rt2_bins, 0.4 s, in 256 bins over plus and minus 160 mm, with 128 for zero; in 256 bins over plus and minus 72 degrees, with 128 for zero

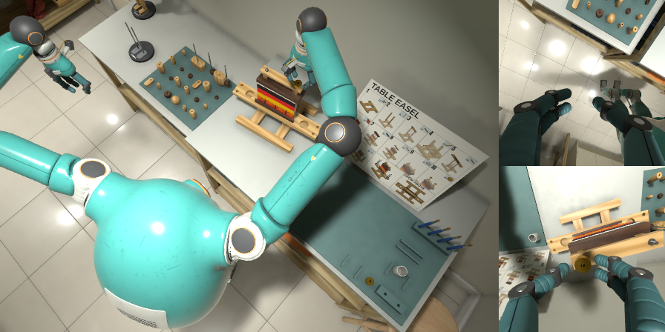R 588 -220 299, 2 0 -100, 47 88 1, 36, tips 0 -27 145, 12 26 146, -12 26 146. L 341 441 302, 0 0 -100, 0 -100 0, 30, tips 0 25 146, 12 -23 147, -12 -23 147. Base. Camera -25 -278 1102, 33 13 -93, 32 -95 -2

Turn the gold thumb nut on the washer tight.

0 130 128 129 127 129 216 182 128 128 128 128 128 128 128 128 128 128 128 128 128 128 128 194 128 128 128 128 128 128 128 128 128 128 128 128
